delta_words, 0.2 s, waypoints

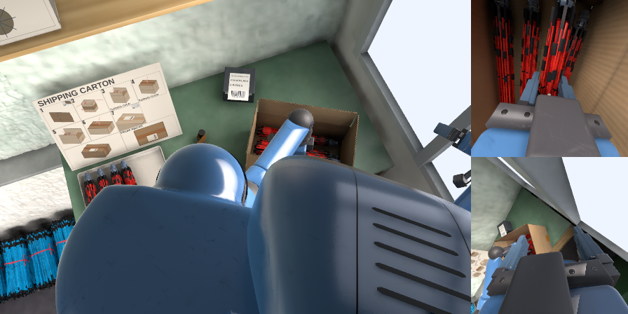R 566 969 437, -5 78 63, 88 33 -34, 94. L 216 1324 529, 10 99 -11, -18 -9 -98, 41. Base. Camera 1416, 0 93 37, 100 0 0

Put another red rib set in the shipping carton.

R left 1 near 1 tipleft 1 L left 1 down 32 away 2 tipnear 1 close 10 B500500500
